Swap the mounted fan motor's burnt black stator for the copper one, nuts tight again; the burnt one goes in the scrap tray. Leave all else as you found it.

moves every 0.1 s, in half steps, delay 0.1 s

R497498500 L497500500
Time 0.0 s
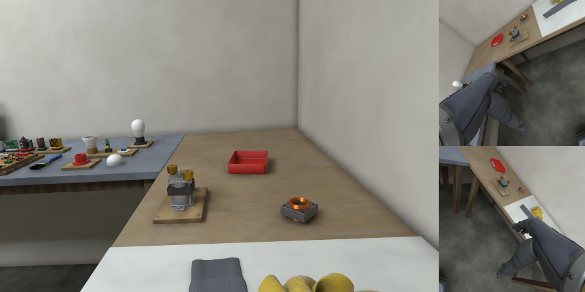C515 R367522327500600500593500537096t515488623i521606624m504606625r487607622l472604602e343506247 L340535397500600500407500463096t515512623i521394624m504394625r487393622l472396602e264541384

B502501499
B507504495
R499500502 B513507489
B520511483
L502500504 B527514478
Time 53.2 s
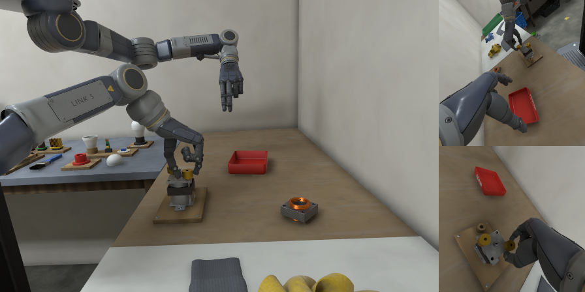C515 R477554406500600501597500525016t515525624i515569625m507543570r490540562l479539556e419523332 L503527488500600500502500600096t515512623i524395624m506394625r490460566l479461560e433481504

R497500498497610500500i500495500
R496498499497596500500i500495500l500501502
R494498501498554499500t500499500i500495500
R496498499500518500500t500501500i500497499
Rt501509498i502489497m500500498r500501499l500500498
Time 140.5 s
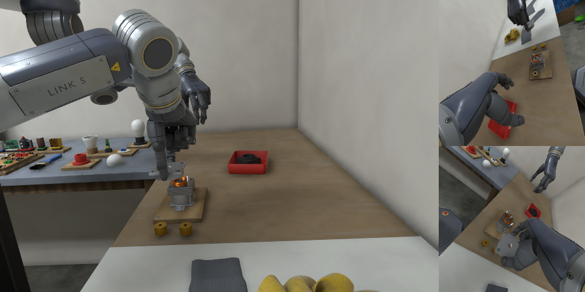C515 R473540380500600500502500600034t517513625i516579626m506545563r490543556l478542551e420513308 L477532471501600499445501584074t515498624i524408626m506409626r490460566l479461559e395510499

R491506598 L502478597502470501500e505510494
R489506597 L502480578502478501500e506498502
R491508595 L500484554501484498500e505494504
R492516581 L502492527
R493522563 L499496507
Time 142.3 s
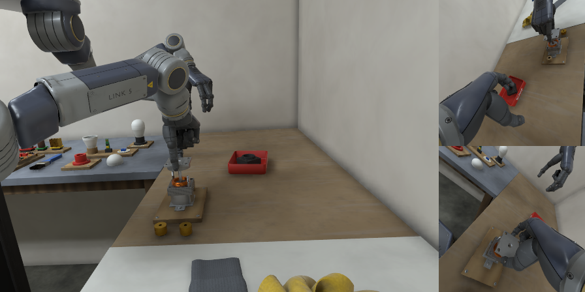C515 R472549412500600500502500600034t516513624i516580626m506545563r490543556l478542551e427512326 L478528490500600500430500572074t515498624i524408626m506409626r490460566l479461559e396511499

hold
hold
R498500499
R498504499
R497508500501500498500
R497510500
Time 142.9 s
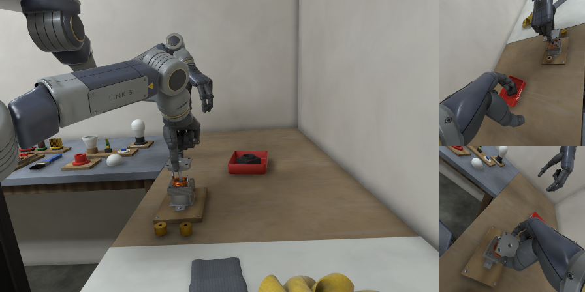C515 R472550412500600500502500600034t516513624i516580626m506545563r490543556l478542551e427513326 L478528489500600500430500572074t515498624i524408626m506409626r490460566l479461559e396511499

R497510500
R498510499
R497510498e500498497
R497510498
R498508499
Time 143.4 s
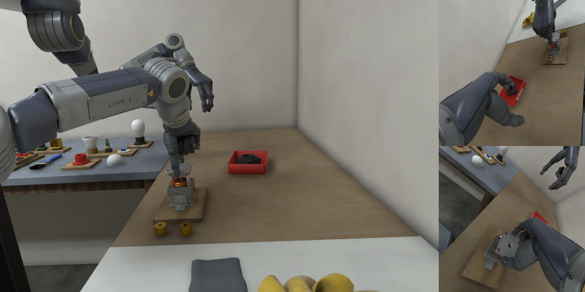C515 R472553412500600501502499600034t516513624i516580626m506545563r490543556l478542551e426513326 L478528489500600500430500572074t515498624i524408626m506409626r490460566l479461559e396511499

R497510500
R497510500
R497510498
R497508498
R497510498
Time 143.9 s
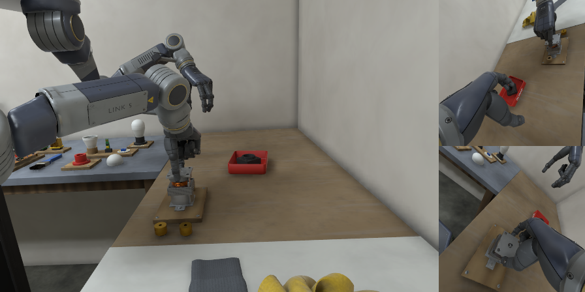C515 R472556412500600501502499600034t516513624i516580626m506545563r490543556l478542551e426515326 L478528489500600500430500572074t515498624i524408626m506409626r490460566l479461559e396511499

R497510500
R497510500
R498508499
R497508498
hold
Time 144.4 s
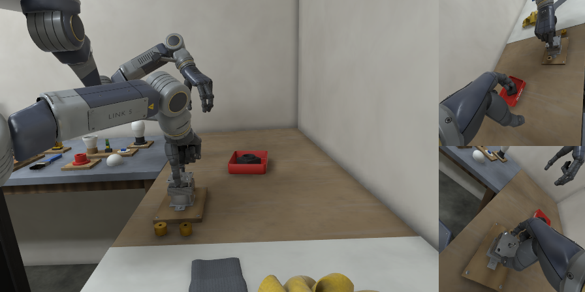C515 R472559412500600501502499600034t516513624i516580626m506545563r490543556l478542551e425516327 L478528489500600500430500572074t515498624i524408626m506409626r490460566l479461559e396511499

hold
R498500499
hold
Rt502518498i501482497
Rt500503500i500497500
R498498499t500499500i500501500
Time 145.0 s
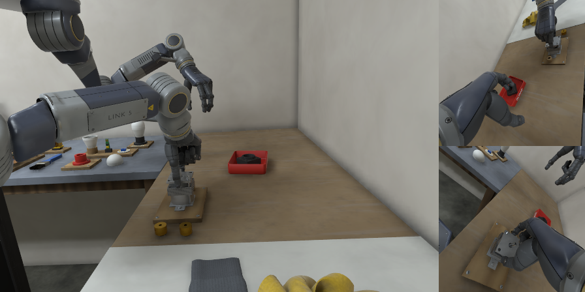C515 R472559412500600500502500600034t516513624i516579626m506545563r490543556l478542551e425516327 L478528489500600500430500572074t515498624i524408626m506409626r490460566l479461559e396511499

R498496499t500498500i500503500
Rt500497500i500503500
R496496499t500494500i500505500m500500502r500499501l500499501
R496486499t500491500i500510500m500499506r500498504
R498468499t500493500i500507500m500498507r500499504l500499504
